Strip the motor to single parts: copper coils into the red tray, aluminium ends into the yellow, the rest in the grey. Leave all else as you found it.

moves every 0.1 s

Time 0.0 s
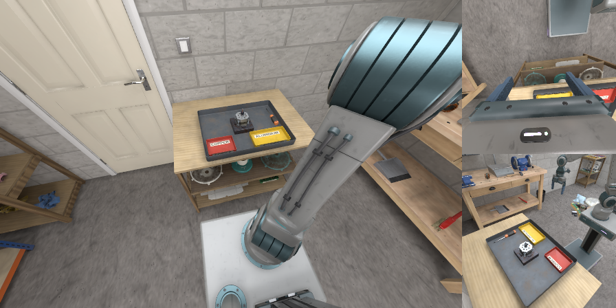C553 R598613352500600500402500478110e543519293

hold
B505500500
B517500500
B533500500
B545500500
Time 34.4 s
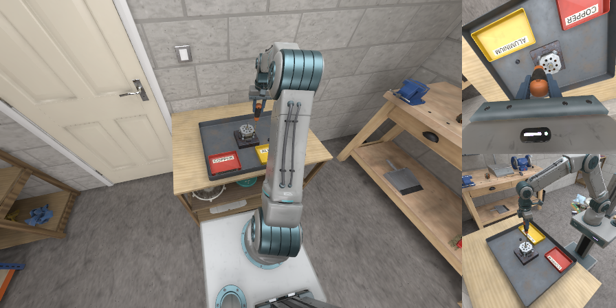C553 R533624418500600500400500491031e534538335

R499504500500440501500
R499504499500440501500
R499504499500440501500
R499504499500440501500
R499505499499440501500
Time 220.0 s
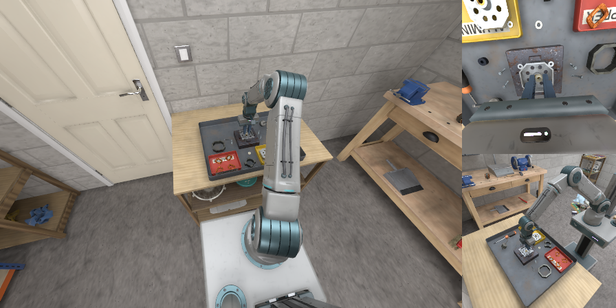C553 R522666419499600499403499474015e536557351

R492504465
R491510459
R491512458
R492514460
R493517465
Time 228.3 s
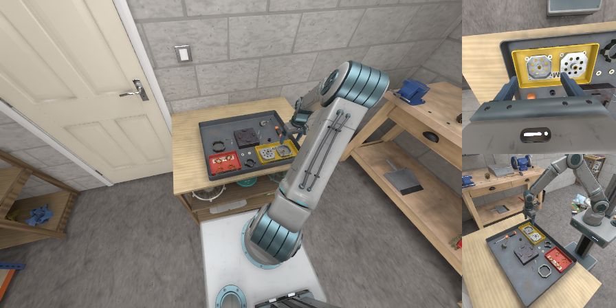C553 R580656395500600499403500474089e565544330

R505460483
R504470486500500501521
R502481491
R502488495
R501495498
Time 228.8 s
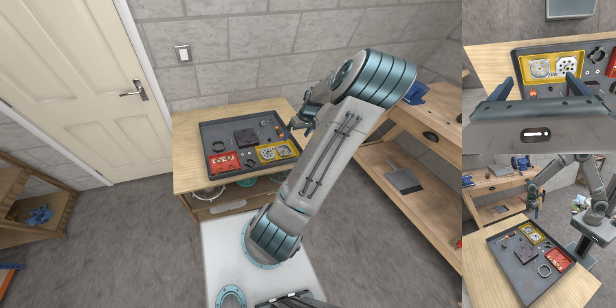C553 R582643389499600500403499474110e562535320

R500499499
hold
R500500500
hold
hold
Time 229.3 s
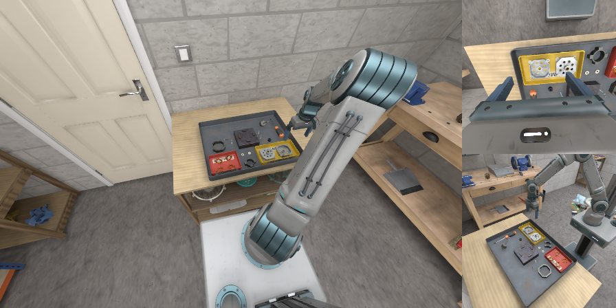C553 R582643389499600500403499474110e562535319

hold
hold
hold
hold
hold
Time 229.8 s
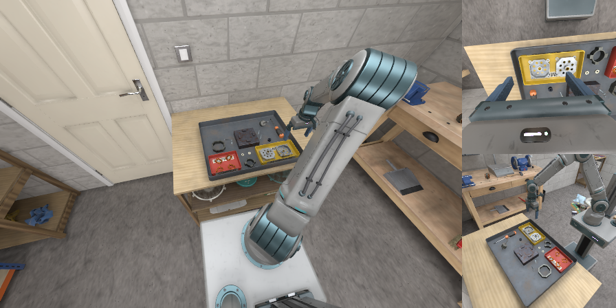C553 R582643389499600500403499474110e562535319

done
